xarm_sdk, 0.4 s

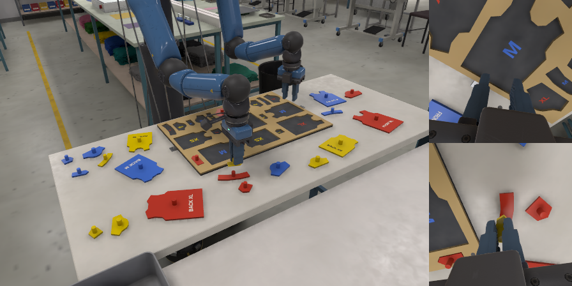R 576 -291 63, 0 -1 -100, 93 -37 1, 10. L 457 186 62, -1 7 -100, -99 -14 0, 31. Base. Camera 1100 -909 630, -60 60 -53, 73 68 -4
right.set_servo_cartesian([575.5, -290.5, 63.2, 179.7, 0.3, 68.2])
right.set_gripper_position(94)
left.set_servo_cartesian([457.4, 185.5, 62.2, -180.0, 4.0, -82.2])
left.set_gripper_position(277)
base.move(0.0, 0.0, 0.0)

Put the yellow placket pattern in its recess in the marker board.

right.set_servo_cartesian([538.0, -200.6, 62.0, 179.6, 0.1, 50.6])
right.set_gripper_position(0)
left.set_servo_cartesian([479.8, 250.2, 61.4, -179.8, 2.8, -82.2])
base.move(-0.2, 0.0, 0.0)
